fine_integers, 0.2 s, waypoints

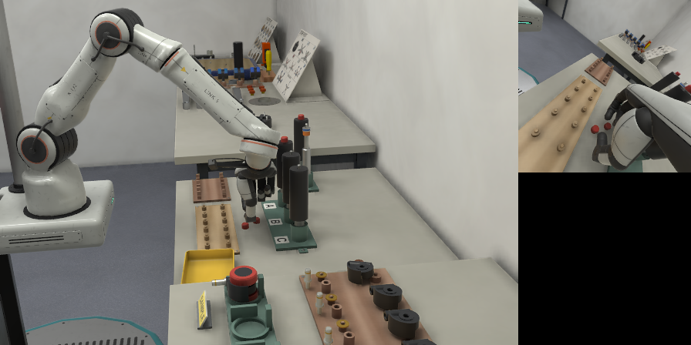R 562 -46 36, 0 3 -100, 1 100 3, 17, tips 24 39 155, 25 94 156, 9 62 105, -14 57 94, -30 56 85. Base. Camera 425 -1483 701, 11 93 -35, 99 -13 -3
56194,-4593,3636,122,31409,531,1735,2431,3925,15490,2458,9404,15620,884,6176,10537,-1374,5732,9399,-3028,5586,8487,0,0,0

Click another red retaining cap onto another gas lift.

55640,-4175,-48,120,31405,526,1776,2439,3881,15464,2468,9422,15601,881,6208,10497,-1381,5663,9332,-3001,5586,8498,35,-3,1
